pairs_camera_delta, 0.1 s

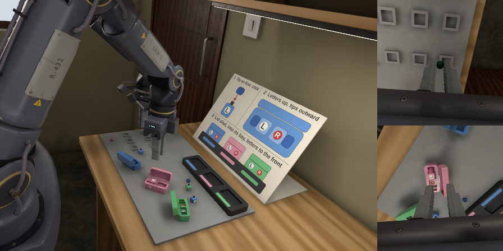R -85 76 783, -13 89 43, 30 -38 88, 19. L -173 -9 1063, -14 89 43, -48 -44 76, 11. Base. Camera 531, 13 -89 -43

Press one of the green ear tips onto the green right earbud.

R: position x=+0 y=-5 z=+10 rotation rx=-0.1 ry=+0.0 rz=+0.0 grip=+4 | L: position x=+59 y=-3 z=+26 rotation rx=+0.4 ry=-1.2 rz=-1.0 grip=-3 | base forward=+0 left=+0 turn_left=+0.0
